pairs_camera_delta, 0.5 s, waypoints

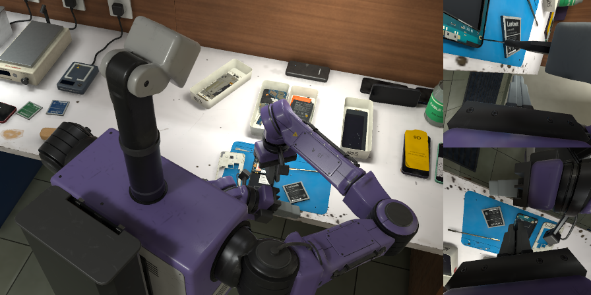R 131 73 1368, 0 66 75, -96 22 -19, 7. L 186 164 1365, 88 26 40, 47 -55 -69, 0. Base. Camera 1165, 0 -66 -75

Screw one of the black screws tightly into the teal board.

R: position x=+0 y=-3 z=-3 rotation rx=+0.0 ry=-1.5 rz=-1.6 grip=-7 | L: position x=+0 y=+0 z=+1 rotation rx=+0.0 ry=+0.0 rz=+0.0 grip=+1 | base forward=+0 left=+0 turn_left=+0.0
